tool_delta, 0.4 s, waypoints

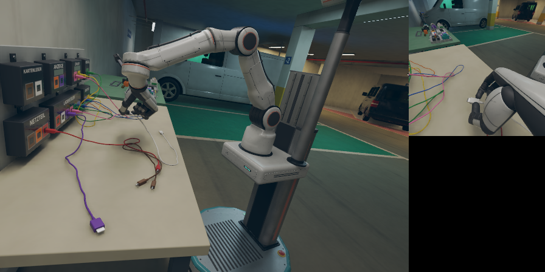R -281 271 914, -48 85 21, 55 10 83, 3, tips 25 49 154, 26 82 156, 9 64 89, -15 62 79, -32 60 72. Base. Camera 1210, 6 31 95, 98 -18 0

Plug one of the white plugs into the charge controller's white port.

R530419526522498462497t502517492i503484491m500500500r500500499l501500501 B500500500
